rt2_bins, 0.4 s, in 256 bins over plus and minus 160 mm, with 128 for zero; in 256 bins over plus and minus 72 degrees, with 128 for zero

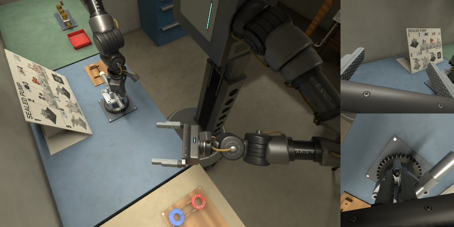R 458 -45 118, 0 0 -100, 56 83 0, 13. L 457 332 304, 84 -54 -7, -55 -84 -5, 110. Base. Camera 553 571 868, -26 -47 -84, -88 48 1

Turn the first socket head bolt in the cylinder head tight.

0 128 128 128 128 128 156 255 128 128 128 128 128 128 0 128 128 128
